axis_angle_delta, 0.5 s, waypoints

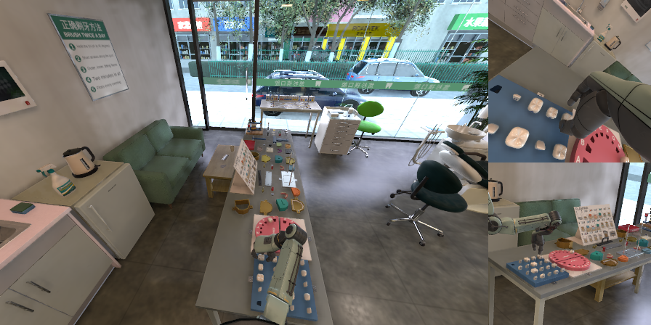R 520 -48 63, 1 0 -100, 17 99 0, 23, tips 20 27 148, 20 85 150, 8 52 89, -14 48 80. Base. Head 5 36. Camera 117 7 939, 81 7 -59, 8 -100 0

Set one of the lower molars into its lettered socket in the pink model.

position: -2.1 0.4 -3.6; rotation: 0.01 0.12 0.99 4.9; gripper: 2.3; thumb: 0.0 0.0 0.0; index: 0.0 -0.1 0.0; middle: 0.0 0.0 0.0; ring: 0.0 0.0 0.0
base: 0.0 0.0 0.0
